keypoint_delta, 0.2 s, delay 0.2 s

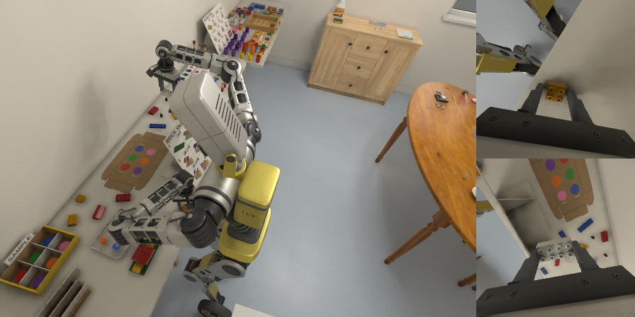R -253 769 1091, 0 100 0, -89 0 46, 62. L -130 1093 672, 0 100 0, -100 0 -9, 47. Base. Camera 1892, 7 74 67, 100 -10 0

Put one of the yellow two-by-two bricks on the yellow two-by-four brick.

R500500500491500505509500495 L500500500527500502473500498 B500500500
